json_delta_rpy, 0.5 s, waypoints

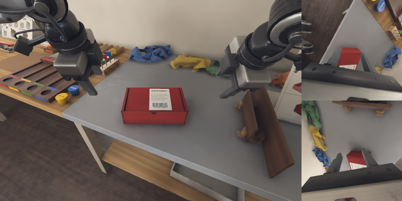R 451 -189 164, 50 1 -87, -87 -3 -50, 60. L 438 170 173, 34 1 -94, 94 2 34, 60. Base. Head 2 41. Camera 124 3 379, 75 3 -66, 4 -100 0

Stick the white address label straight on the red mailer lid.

{"done": true}
